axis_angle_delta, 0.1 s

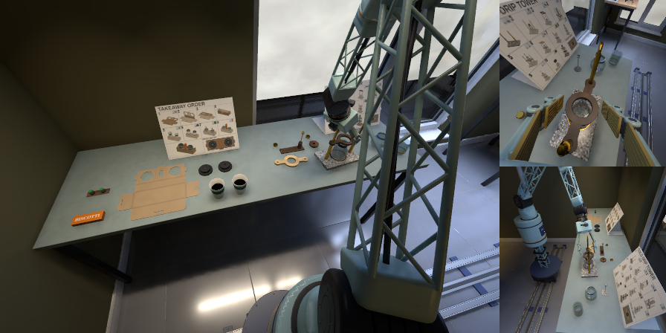R 725 -497 176, 19 -58 -79, -95 -31 0, 99. Base. Camera 57 190 847, 64 -16 -75, -24 -97 0

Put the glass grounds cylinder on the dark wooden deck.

position: -0.1 -1.4 2.9; rotation: 0.05 0.68 -0.73 0.3; gripper: 9.6
base: 0.0 0.0 0.0
